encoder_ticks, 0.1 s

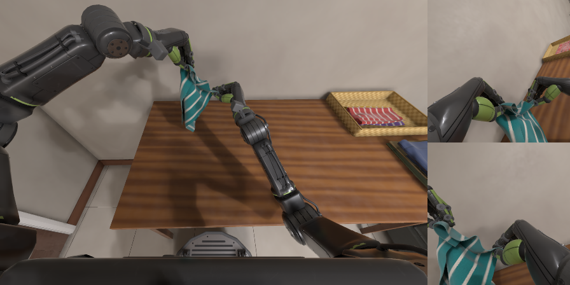R joints 24 8 -27 106 -6 -32 81, 595 -6 1026, 59 77 -25, 77 -44 45, 0, tips 14 38 125, 20 49 125, 3 47 125, -13 47 122, -28 49 109. L joints 91 45 -72 103 67 -49 29, 576 77 1127, 37 -28 -89, -71 53 -46, 0, tips 14 -39 125, 21 -51 126, 3 -49 126, -12 -47 122, -28 -48 110. Torso joints 393. Base. Head 0 52. Camera 98 1 1354, 62 0 -79, 0 -100 0
2325,2137,1744,3259,1984,1682,2966,0,14,38,125,20,49,125,3,47,125,-13,47,122,-28,49,109,3081,2555,1232,3225,2815,1494,2380,0,14,-39,125,21,-51,126,3,-49,126,-12,-47,122,-28,-48,110,393,0,0,2048,2048,2639

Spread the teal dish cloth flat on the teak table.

2377,2185,1719,3302,1992,1578,2949,0,17,59,116,19,38,120,4,43,123,-13,47,122,-28,49,109,3076,2555,1232,3225,2806,1498,2389,0,17,-60,117,20,-39,121,4,-42,123,-12,-48,122,-28,-48,110,393,0,0,2048,2049,2638
